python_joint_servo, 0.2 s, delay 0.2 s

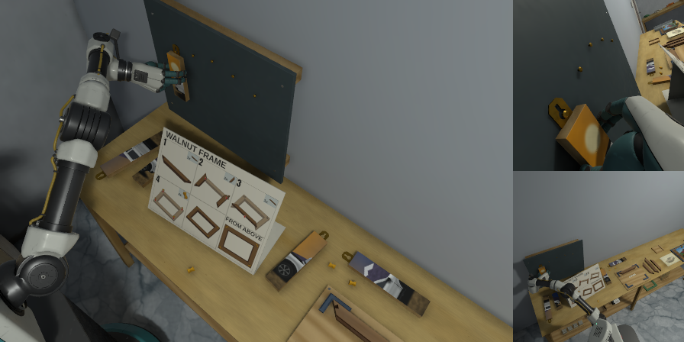R joints -29 133 46 -106 90 -12, 405 -774 316, 10 -90 -43, -99 -13 5, 51, tips 16 14 124, 23 81 126, 6 79 126, -10 43 56, -22 42 51. Torso joints 194. Base. Camera -488 -322 1122, 43 -39 -81, -65 -76 2
arm.servo_j([-0.505, 2.320, 0.801, -1.851, 1.574, -0.213])
arm.gripper.move(0.051)
arm.move_thumb(0.016, 0.014, 0.124)
arm.move_index(0.023, 0.081, 0.126)
arm.move_middle(0.006, 0.079, 0.126)
arm.move_ring(-0.010, 0.043, 0.056)
arm.move_little(-0.022, 0.042, 0.051)
torso.move(0.194)
base.move(0.000, 0.000, 0.000)

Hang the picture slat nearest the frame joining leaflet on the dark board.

arm.servo_j([-0.508, 2.316, 0.819, -1.853, 1.575, -0.194])
arm.gripper.move(0.036)
arm.move_thumb(0.016, 0.034, 0.121)
arm.move_index(0.023, 0.074, 0.125)
arm.move_middle(0.006, 0.065, 0.122)
arm.move_ring(-0.010, 0.044, 0.055)
arm.move_little(-0.021, 0.042, 0.051)
